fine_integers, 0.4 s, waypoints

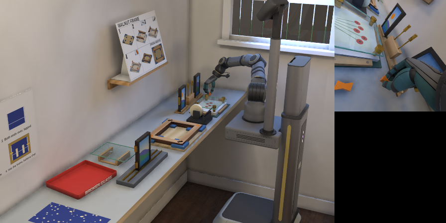R 463 -304 44, 0 0 -100, 72 70 0, 7, tips 13 29 104, 17 48 105, 3 48 105. Base. Camera -647 2527 1102, 42 -83 -37, -89 -45 0
46258,-30380,4408,12185,28942,-46,657,1268,2896,10424,1719,4811,10540,344,4815,10509,0,0,0

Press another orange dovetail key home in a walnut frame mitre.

45758,-25791,16331,15664,27438,-469,0,1368,3537,10266,1701,4400,10411,355,4550,10405,-2,-8,1
